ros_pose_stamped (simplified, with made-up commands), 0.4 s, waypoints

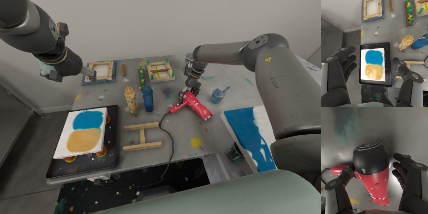R 672 -308 50, -3 14 -99, 34 -93 -15, 91, tips 0 -56 145, 23 52 147, 0 53 147, -23 53 147. L 529 199 386, 58 20 -79, -10 -95 -31, 88, tips 0 54 145, 23 -52 147, 0 -52 147, -23 -53 147. Base. Camera 130 -15 646, 62 -12 -78, -19 -98 0
right_pose: {position: {x: 0.6717, y: -0.3075, z: 0.0496}, orientation: {x: -0.982, y: -0.173, z: 0.003, w: 0.074}}
right_gripper: {position: 0.0913}
right_thumb: {thumb_x: 0.0000, thumb_y: -0.0564, thumb_z: 0.1450}
right_index: {index_x: 0.0230, index_y: 0.0523, index_z: 0.1469}
right_middle: {middle_x: 0.0000, middle_y: 0.0526, middle_z: 0.1470}
right_ring: {ring_x: -0.0230, ring_y: 0.0529, ring_z: 0.1469}
left_pose: {position: {x: 0.5293, y: 0.1985, z: 0.3863}, orientation: {x: -0.942, y: 0.093, z: -0.293, w: 0.136}}
left_gripper: {position: 0.0884}
left_thumb: {thumb_x: 0.0000, thumb_y: 0.0537, thumb_z: 0.1454}
left_index: {index_x: 0.0230, index_y: -0.0524, index_z: 0.1469}
left_middle: {middle_x: 0.0000, middle_y: -0.0524, middle_z: 0.1466}
left_ring: {ring_x: -0.0230, ring_y: -0.0527, ring_z: 0.1466}
base: {forward: 0.0000, left: 0.0000, turn_left: 0.000}

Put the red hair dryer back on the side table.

right_pose: {position: {x: 0.6716, y: -0.3095, z: 0.0613}, orientation: {x: -0.982, y: -0.173, z: 0.003, w: 0.074}}
right_gripper: {position: 0.0948}
right_thumb: {thumb_x: 0.0000, thumb_y: -0.0589, thumb_z: 0.1449}
right_index: {index_x: 0.0230, index_y: 0.0563, index_z: 0.1469}
right_middle: {middle_x: 0.0000, middle_y: 0.0568, middle_z: 0.1469}
right_ring: {ring_x: -0.0230, ring_y: 0.0569, ring_z: 0.1469}
left_pose: {position: {x: 0.5292, y: 0.1985, z: 0.3864}, orientation: {x: -0.942, y: 0.094, z: -0.293, w: 0.137}}
left_gripper: {position: 0.0889}
left_thumb: {thumb_x: 0.0000, thumb_y: 0.0541, thumb_z: 0.1453}
left_index: {index_x: 0.0230, index_y: -0.0527, index_z: 0.1469}
left_middle: {middle_x: 0.0000, middle_y: -0.0527, middle_z: 0.1466}
left_ring: {ring_x: -0.0230, ring_y: -0.0530, ring_z: 0.1466}
base: {forward: 0.0000, left: -0.0001, turn_left: 0.000}
